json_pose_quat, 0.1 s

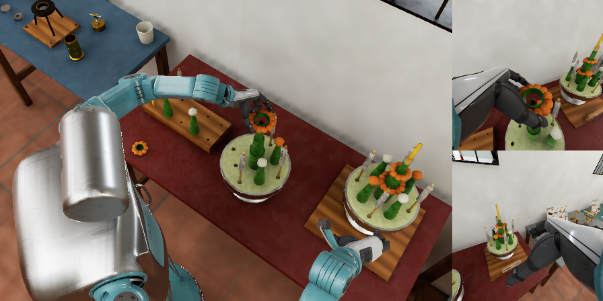R 574 -236 552, 17 55 -82, 96 -29 0, 96, tips 15 -12 123, 21 106 124, 4 106 125. L 531 226 423, 31 -50 -81, -84 -54 2, 55, tips 19 2 124, 22 -95 126, 5 -40 64. Camera 165 -466 1533, 18 48 -86, 94 -33 1
{"right": {"position": [0.574, -0.236, 0.552], "rotation": [0.181, -0.765, -0.568, -0.243], "gripper": 0.096, "thumb": [0.015, -0.012, 0.123], "index": [0.021, 0.106, 0.124], "middle": [0.004, 0.106, 0.125]}, "left": {"position": [0.531, 0.226, 0.423], "rotation": [0.155, 0.836, -0.452, 0.269], "gripper": 0.055, "thumb": [0.019, 0.002, 0.124], "index": [0.022, -0.095, 0.126], "middle": [0.005, -0.040, 0.064]}}

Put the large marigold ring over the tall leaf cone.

{"right": {"position": [0.573, -0.236, 0.552]}, "left": {"position": [0.531, 0.227, 0.414], "rotation": [0.155, 0.836, -0.452, 0.270], "gripper": 0.039, "thumb": [0.019, -0.003, 0.125], "index": [0.021, -0.090, 0.127]}}
